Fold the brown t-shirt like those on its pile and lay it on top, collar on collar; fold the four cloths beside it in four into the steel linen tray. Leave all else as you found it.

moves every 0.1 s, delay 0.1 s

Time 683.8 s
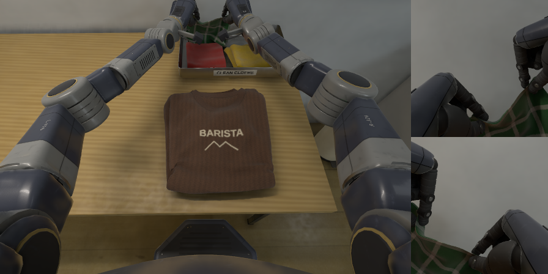C560 R513606437471568568484427566000t514538625i516552626m506545563r490543556l478541551e562578314 L488605433532567567481574435000t507460624i518451625m506455563r490457556l478458550e430584313 E500560

R498502489499500500500 L497502489498500500500e516536484
R497503486497500500500 L496503487498500500500e516531484
R497503483497499500500 L496503485497500500500e511523487
R497503482497499500500 L497503485497500500500e506516489
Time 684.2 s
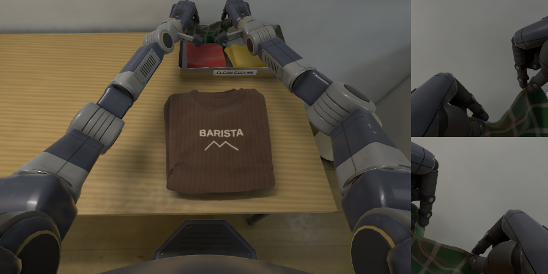C560 R512607433471570566484429568000t514538625i516552626m506545563r490543556l478541551e564587310 L487607429532569564481571433000t507460624i518451625m506455563r490457556l478458550e436598306 E500560

R499504482497500500500e492531485 L498503486497499500500e503512491
R498504483496500500500e491527486 L498504487496499500500e502510493
R498505483496500500500e495518489 L498505488495500500500e502508494
R499504484496500500500e499512491 L499505488495500501500
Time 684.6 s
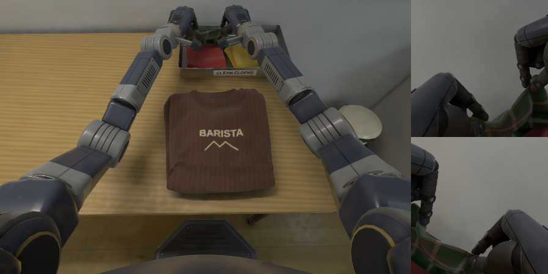C560 R511609426471573562483433572000t514538625i516552626m506545563r490543556l478541551e562599304 L486609424532573561482567428000t507460624i518451625m506455563r490457556l478458550e437604302 E500560

R499505485495500500500e500509493 L499505489495500501500
R499505486495500500500e500507495 L499505490496500500500
R499504489496500500500e500506495 L499504492497500500500
R499502491e500504497 L499502494497500500500
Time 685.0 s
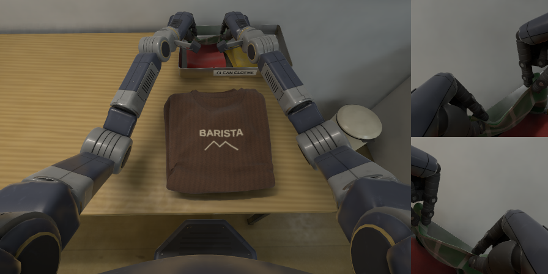C560 R511612420471577557483438576000t514538625i516552626m506545563r490543556l478541551e562603300 L485612420531577556481562424000t507460624i518451625m506455563r490457556l478458550e438606300 E500560

R500501494499500500500e500501499 L500501496
R500500497499500500500e500499501
Re500498502
hold
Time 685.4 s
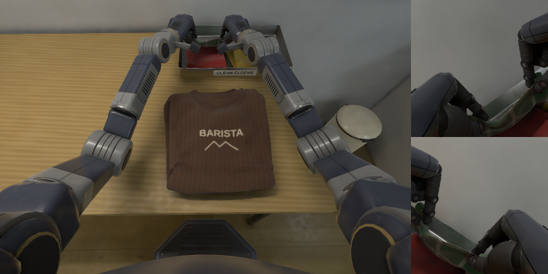C560 R511613419471578555484439578000t514538625i516552626m506545563r490543556l478541551e562604300 L485613419531578554481561423000t507460624i518451625m506455563r490457556l478458550e438607300 E500560

hold
hold
hold
R500498498 L500499498
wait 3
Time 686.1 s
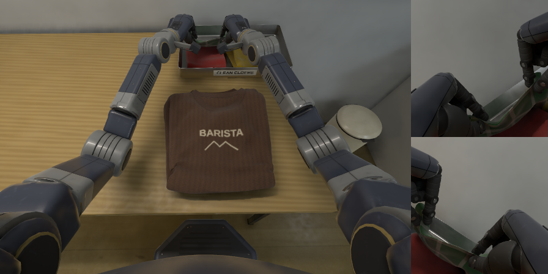C560 R511613418471578555483439578000t514538625i516552626m506545563r490543556l478541551e562604300 L485613419531578554481561423000t507460624i518451625m506455563r490457556l478458550e438607299 E500560

R500500496498500500500 L500500497498500500500
R499502493496500500500 L499501495496500500500
R499504490494500500500 L499503493494500500500
R499506488493500500500 L499506492493500500500
R499508487491500500500 L499508491491500500500
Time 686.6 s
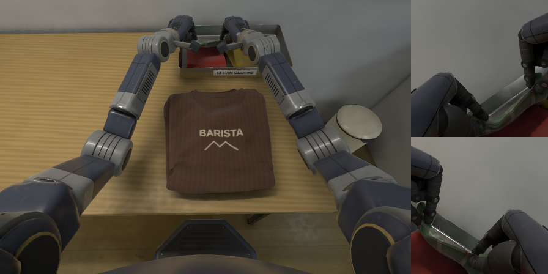C560 R511615415471582550484445582000t514538625i516552626m506545563r490543556l478541551e562605299 L485614417531582548481555419000t507460624i518451625m506455563r490457556l478458550e438607299 E500560

R499509486490500501500 L499509490490500500500
R499508488489500501500 L500508491489500500500
R499508489488500500500 L500508493488501501500
R499506492490500500500 L500506495490501501500
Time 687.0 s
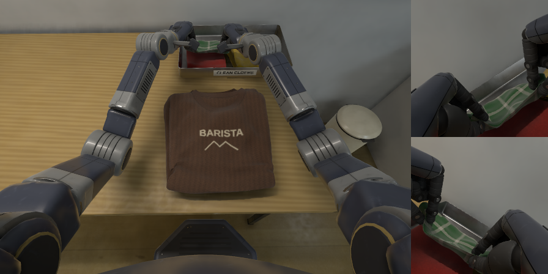C560 R511619410470588537484458589000t514538625i516552626m506545563r490543556l478541551e562604299 L485619413531588535481542411000t507461624i518452625m506455563r490457556l478458550e438605301 E500560

R499505494493500500500 L500504496493500500500
R500502496496500500500 L500502497496500500500
R500499498
hold
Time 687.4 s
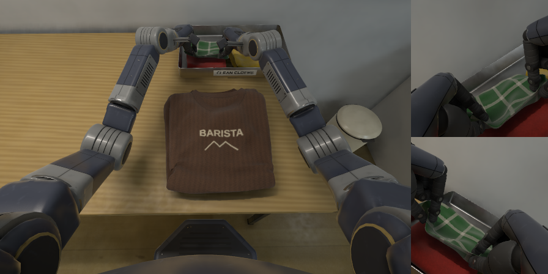C560 R510621408470591528485466593000t514538625i516552626m506545563r490543556l478541551e562603300 L485621411531591527481534408000t507461624i518452625m506455563r490457556l478458550e438604302 E500560

hold
R500500498499500499500 L500500496499500500500
R500501496498500500500 L499500495498500500500
R500501495498500500500 L499501494498500500500
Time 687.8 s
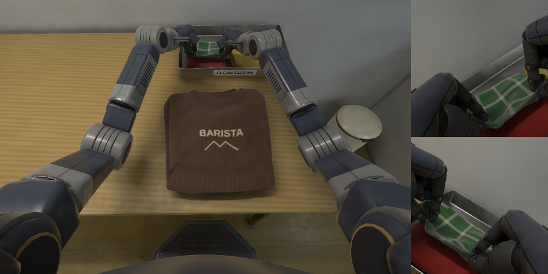C560 R510621407471592527484467593000t514538625i516552626m506545563r490543556l478541551e562603300 L485621410531592526480533408000t507461624i518452625m506455563r490457556l478458550e438604302 E500560

R500500495498500500500 L500500494498500500500
L500500496
R500499498
hold
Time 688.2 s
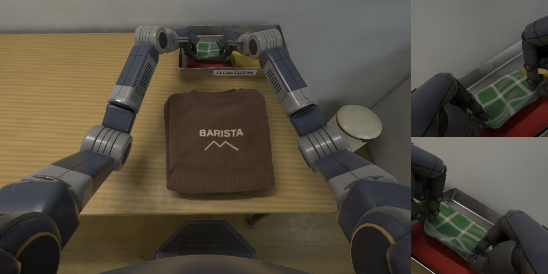C560 R510622406470592525484469594000t514538625i516552626m506545563r490543556l478541551e562603300 L485622409531592524480530407000t507461624i518452625m506455563r490457556l478458550e438604302 E500560

hold
Rt502518493i503484494m500500501r500500501 Lt510486495i502514494m500500501r500500501l500500501
R500498499t501503498i500500499m500499505r500499502l500499501 L500498498t509500499i500497499m500501505r500501504l500500503
R500497498499500500500t500485499i498520501m500498510r500498505l501498505 L500497498499500500500t509517501i498478501m500502508r500502508l501502507
Rt500479499i497525500m500500508r500498508l501498508 Lt508522501i497471501m500500506r500501506l501502505
R500498498t500478500i498524499r500499507 L500498498t505522501i497472500m500500506r500501503l500501503
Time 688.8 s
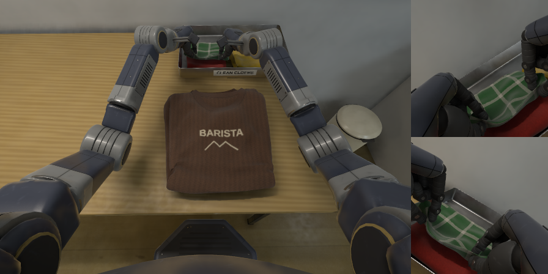C560 R510621406470592524484470594005t515532625i516561627m506543570r490541560l479540554e562603300 L485621409531592523480530407005t514469624i517441625m507457569r490459561l479460555e438604302 E500560

R500498498t500488500i500511499m500500502 L500498498t501511500i499487500m500500505r500500502l500500502
R500498498499500500500t500496500i500502499m500500502r500500502 L500497498t500503500i500497500
R500498499m500499502 L500497498499500500500r500500502l500500502
R499497499
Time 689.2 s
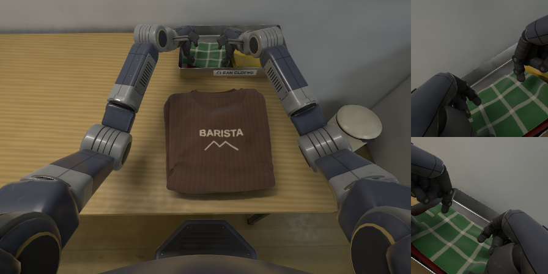C560 R510621406470593524484471594030t515516625i515578625m506544573r490540565l479539559e562603300 L485620408531592522480529406030t515484625i515422626m507457574r490459564l479460558e438604302 E500560

L500498499r500501501
R500498498 Lr500501501l500501501
R500498498499500500500 L500497498499500500500
R500498498
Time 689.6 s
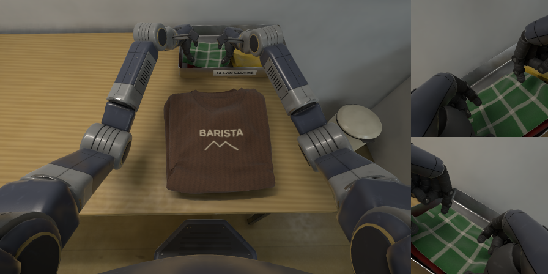C560 R510620405470593523484471594029t515516624i515577625m506544574r490540566l479539559e562602301 L485620408531593522480528406029t515484625i515422626m507457574r490460566l478461559e438603303 E500560

R500497498 L500498498l501500500
L500498498
R500498499499500500500
R500498499
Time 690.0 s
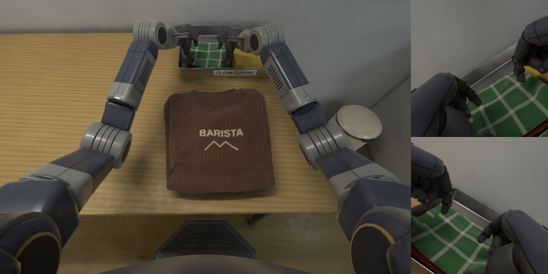C560 R510620405470593522484472595029t515516624i515577625m506544574r490540566l479539559e562602301 L485619408531593521480528406029t515484625i515422626m507457574r490460566l479461560e438603303 E500560

hold
hold
R500493498 L499492497499500500500
R500486497499500500500 L499485496498500500500
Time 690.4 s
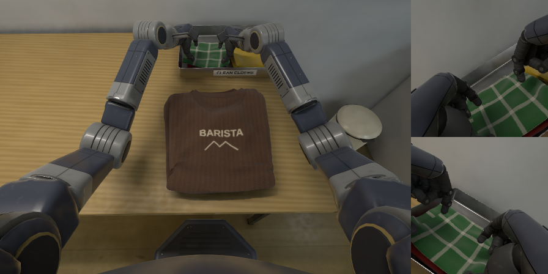C560 R510619405470593521484473595029t515516624i515577625m506544574r490540566l479539559e563602301 L485619408531593520480527406029t515484625i515422626m507457574r490460566l479461559e438603303 E500560

R500479496497500500500 L500479496497500500500
R501474496496500500500 L501475496496500500500
R506471497495500500500e505481512 L502471497495500500500
R512471498495500500500 L503470498495500500500
